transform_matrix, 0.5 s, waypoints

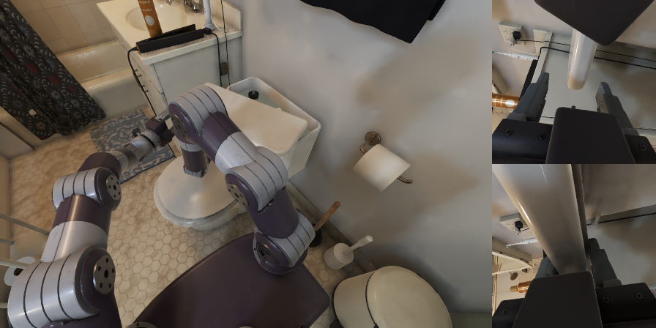R 536 -297 283, 66 -75 -4, -2 4 -100, 41. L 635 -179 294, 42 -91 -2, 0 2 -100, 69. Camera 2 -44 803, 48 -34 -81, -58 -81 0
right matrix: -0.750 -0.020 0.661 0.536 -0.661 0.039 -0.749 -0.297 -0.011 -0.999 -0.043 0.283; gripper: 0.041
left matrix: -0.909 -0.001 0.416 0.635 -0.416 0.023 -0.909 -0.179 -0.009 -1.000 -0.021 0.294; gripper: 0.069

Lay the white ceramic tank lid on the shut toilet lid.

right matrix: -0.747 -0.006 0.664 0.537 -0.664 0.027 -0.747 -0.295 -0.014 -1.000 -0.024 0.288; gripper: 0.032
left matrix: -0.909 0.000 0.416 0.645 -0.416 0.011 -0.909 -0.205 -0.005 -1.000 -0.010 0.290
